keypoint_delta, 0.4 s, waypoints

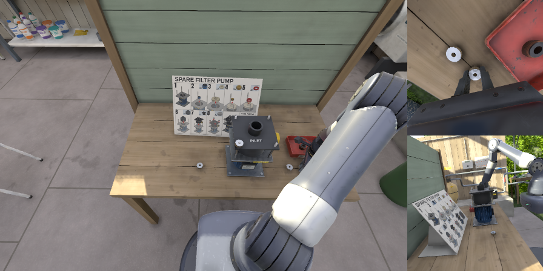R 460 782 386, -1 100 0, 47 1 88, 25. Base. Camera 800, 0 81 59, 100 0 0

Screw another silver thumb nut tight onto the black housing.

R486443508515499521486499480 B500500500
